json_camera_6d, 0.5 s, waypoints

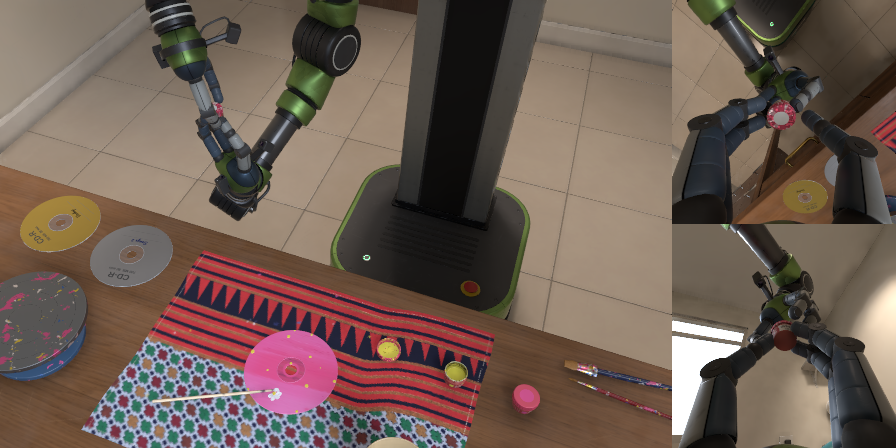R -192 -167 985, -19 -65 -74, -69 -44 57, 15, tips 0 -17 144, 12 16 146, -12 14 146. L -195 -182 964, 18 58 80, 25 76 -61, 39, tips 0 28 145, 12 -28 146, -12 -28 146. Camera 702, 1 -68 -73
{"right": {"position": [-0.192, -0.167, 0.985], "rotation": [0.695, -0.619, 0.366, -0.694, -0.444, 0.567], "gripper": 0.015, "thumb": [0.000, -0.017, 0.144], "index": [0.012, 0.016, 0.146], "middle": [-0.012, 0.014, 0.146]}, "left": {"position": [-0.195, -0.182, 0.964], "rotation": [0.951, -0.308, 0.011, 0.251, 0.755, -0.605], "gripper": 0.039, "thumb": [0.000, 0.028, 0.145], "index": [0.012, -0.028, 0.146], "middle": [-0.012, -0.028, 0.146]}}

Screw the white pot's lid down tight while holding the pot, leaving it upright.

{"right": {"position": [-0.192, -0.167, 0.985], "rotation": [0.695, -0.620, 0.365, -0.694, -0.445, 0.566], "gripper": 0.001, "thumb": [0.000, -0.001, 0.137], "index": [0.012, 0.002, 0.141], "middle": [-0.012, 0.001, 0.141]}, "left": {"position": [-0.195, -0.182, 0.964], "rotation": [0.952, -0.307, 0.009, 0.250, 0.757, -0.604], "gripper": 0.039, "thumb": [0.000, 0.027, 0.145], "index": [0.012, -0.027, 0.147], "middle": [-0.012, -0.027, 0.146]}}
